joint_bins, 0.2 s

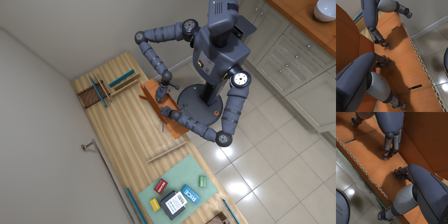R joints 78 40 -109 128 41 -72 84, 381 -90 830, -20 -6 -98, 94 26 -21, 96, tips 16 -9 123, 21 106 124, 4 105 125, -13 106 122, -28 104 102. L joints 68 39 -93 106 76 -46 -16, 439 45 820, 2 5 -100, -15 99 5, 96, tips 15 12 123, 21 -106 124, 4 -106 125, -12 -106 122, -28 -103 103. Torso joints 688. Base. Camera 610 376 1995, -14 -28 -95, -82 58 -5

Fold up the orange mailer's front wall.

128 128 128 128 128 128 128 255 128 128 128 128 128 128 128 129 128 128 128 128 128 128 128 128 128 128 128 128 128 128 255 128 128 128 128 128 128 128 128 128 128 128 128 128 128 128 128 128 128 128
